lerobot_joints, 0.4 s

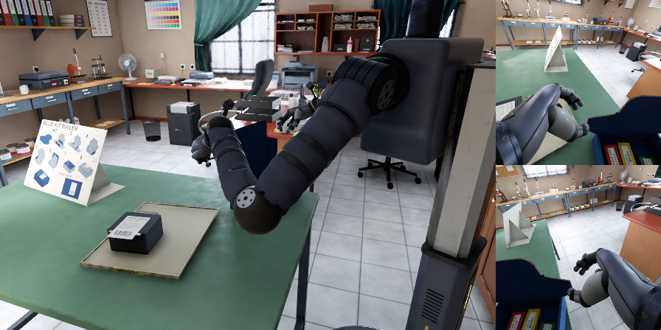R joints 20 23 -10 109 38 -70 48, 583 -152 1059, 15 66 -74, 98 -22 0, 36, tips 15 22 124, 23 72 125, 6 72 125, -9 40 66, -21 39 60. L joints 11 50 -13 117 43 -55 69, 547 249 1057, 25 -62 -75, -92 -39 1, 36, tips 15 -21 124, 24 -72 125, 6 -72 125, -10 -40 66, -22 -39 60. Torso joints 820. Base. Camera -257 871 1425, 67 -64 -37, -70 -72 -1
{"right_j1.pos": 19.8, "right_j2.pos": 22.6, "right_j3.pos": -10.1, "right_j4.pos": 109.4, "right_j5.pos": 38.0, "right_j6.pos": -69.5, "right_j7.pos": 47.6, "right_grip.pos": 37, "right_thumb_x.pos": 15.2, "right_thumb_y.pos": 21.6, "right_thumb_z.pos": 124.1, "right_index_x.pos": 23.3, "right_index_y.pos": 71.9, "right_index_z.pos": 125.2, "right_middle_x.pos": 6.0, "right_middle_y.pos": 72.5, "right_middle_z.pos": 125.2, "right_ring_x.pos": -9.5, "right_ring_y.pos": 40.4, "right_ring_z.pos": 65.5, "right_little_x.pos": -21.4, "right_little_y.pos": 39.1, "right_little_z.pos": 59.6, "left_j1.pos": 10.6, "left_j2.pos": 49.8, "left_j3.pos": -12.9, "left_j4.pos": 117.0, "left_j5.pos": 43.4, "left_j6.pos": -55.2, "left_j7.pos": 69.0, "left_grip.pos": 37, "left_thumb_x.pos": 15.2, "left_thumb_y.pos": -21.5, "left_thumb_z.pos": 124.2, "left_index_x.pos": 23.6, "left_index_y.pos": -72.0, "left_index_z.pos": 125.2, "left_middle_x.pos": 6.3, "left_middle_y.pos": -72.1, "left_middle_z.pos": 125.3, "left_ring_x.pos": -9.9, "left_ring_y.pos": -40.1, "left_ring_z.pos": 65.9, "left_little_x.pos": -21.5, "left_little_y.pos": -39.0, "left_little_z.pos": 60.0, "t1.pos": 820.5, "forward.pos": 0.0, "left.pos": 0.0, "turn_left.pos": 0.0}

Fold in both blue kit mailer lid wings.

{"right_j1.pos": 20.5, "right_j2.pos": 21.0, "right_j3.pos": -12.0, "right_j4.pos": 106.6, "right_j5.pos": 36.5, "right_j6.pos": -68.2, "right_j7.pos": 47.0, "right_grip.pos": 37, "right_thumb_x.pos": 15.5, "right_thumb_y.pos": 21.5, "right_thumb_z.pos": 124.0, "right_index_x.pos": 23.3, "right_index_y.pos": 72.0, "right_index_z.pos": 125.2, "right_middle_x.pos": 6.0, "right_middle_y.pos": 71.9, "right_middle_z.pos": 125.1, "right_ring_x.pos": -9.5, "right_ring_y.pos": 40.4, "right_ring_z.pos": 65.6, "right_little_x.pos": -21.1, "right_little_y.pos": 39.1, "right_little_z.pos": 59.0, "left_j1.pos": 11.2, "left_j2.pos": 47.1, "left_j3.pos": -15.0, "left_j4.pos": 115.6, "left_j5.pos": 40.3, "left_j6.pos": -54.7, "left_j7.pos": 69.0, "left_grip.pos": 32, "left_thumb_x.pos": 15.2, "left_thumb_y.pos": -25.5, "left_thumb_z.pos": 124.2, "left_index_x.pos": 23.6, "left_index_y.pos": -68.0, "left_index_z.pos": 125.2, "left_middle_x.pos": 6.3, "left_middle_y.pos": -68.1, "left_middle_z.pos": 125.3, "left_ring_x.pos": -10.0, "left_ring_y.pos": -40.4, "left_ring_z.pos": 65.7, "left_little_x.pos": -21.2, "left_little_y.pos": -39.8, "left_little_z.pos": 59.6, "t1.pos": 820.5, "forward.pos": 0.0, "left.pos": 0.0, "turn_left.pos": 0.0}
